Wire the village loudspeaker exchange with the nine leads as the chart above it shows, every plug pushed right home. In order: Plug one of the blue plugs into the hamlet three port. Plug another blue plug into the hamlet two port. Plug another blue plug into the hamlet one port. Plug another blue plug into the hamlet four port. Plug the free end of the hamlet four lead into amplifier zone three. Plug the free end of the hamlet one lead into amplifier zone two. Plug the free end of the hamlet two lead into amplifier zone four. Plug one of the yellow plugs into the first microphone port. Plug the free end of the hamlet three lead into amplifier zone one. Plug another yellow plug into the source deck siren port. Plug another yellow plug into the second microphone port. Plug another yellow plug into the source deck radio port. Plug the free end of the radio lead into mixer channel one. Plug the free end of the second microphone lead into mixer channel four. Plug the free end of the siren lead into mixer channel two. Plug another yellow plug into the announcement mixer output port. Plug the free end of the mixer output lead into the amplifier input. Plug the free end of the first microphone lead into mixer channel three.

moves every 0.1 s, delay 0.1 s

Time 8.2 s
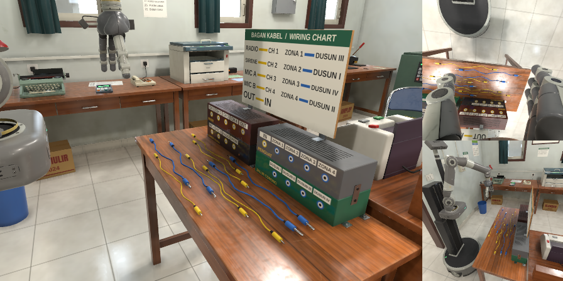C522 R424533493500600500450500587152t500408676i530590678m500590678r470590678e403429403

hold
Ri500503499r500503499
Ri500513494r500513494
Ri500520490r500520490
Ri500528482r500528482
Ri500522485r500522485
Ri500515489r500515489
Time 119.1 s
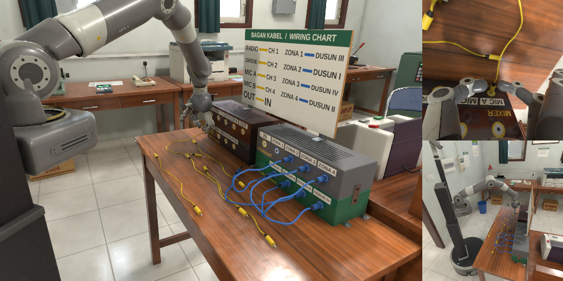C522 R492606550502599516442488580019t500478658i530623659m500520660r470622659e463481466

R518495449499492499500
R521499450499491500500
R523499450499491500500
R523500450499492500500
R523500450499492500500e517493463
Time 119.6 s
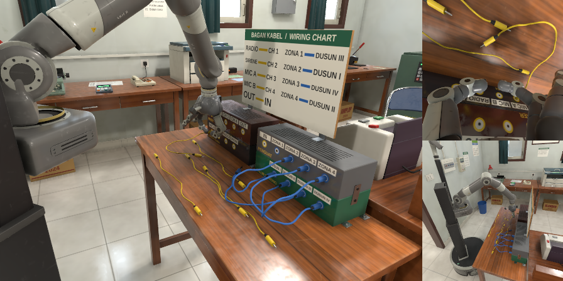C522 R503604520501599516428490568019t500478658i530625657m500520660r470622659e471468444

R523500450499491499500e515494462
R523500451500491499500
R523501451500492499500
R523503451500492499500
R522508451499492500500
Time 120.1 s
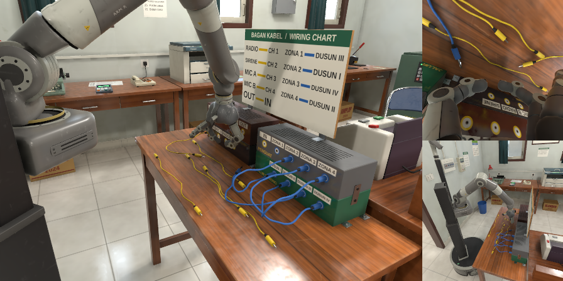C522 R514604495501599516418492557019t500478658i530625657m500520660r470622659e477466427

R520512456499492500500
R517516464500493499500
R513515473500495499500
R508511482500497499500
R505507490
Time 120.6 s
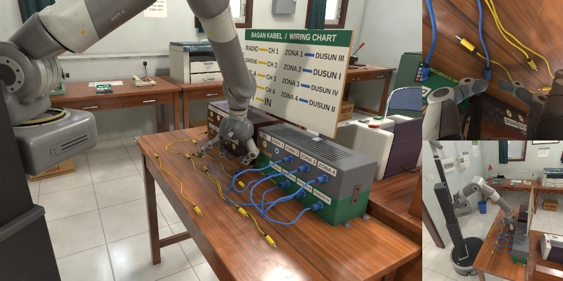C522 R524611474500599516411493545019t500478658i530625657m500520660r470622659e483470410

R502503495499499500500
R501501498
R500500500500500500500
hold
hold
R499511500
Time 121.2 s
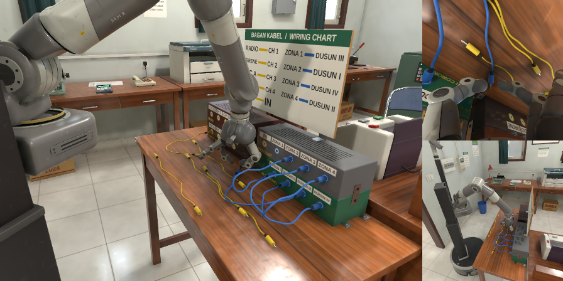C522 R524612473500599516411493544019t500478658i530625657m500520660r470622659e483471410

R499521501500501500500
R500522501
R500517500
R499513499
R499509500
